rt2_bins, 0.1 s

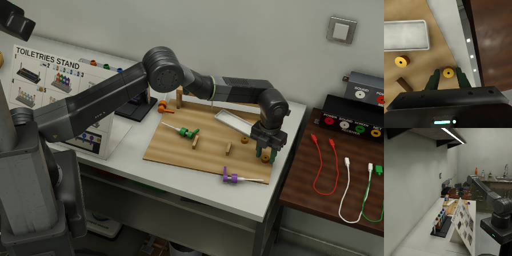R 29 -742 872, 0 1 -100, -78 -62 0, 40. Base. Camera -1065 -189 2095, 71 -19 -67, -25 -97 1

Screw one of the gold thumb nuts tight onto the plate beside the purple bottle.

0 128 128 127 128 128 128 171 128 128 128
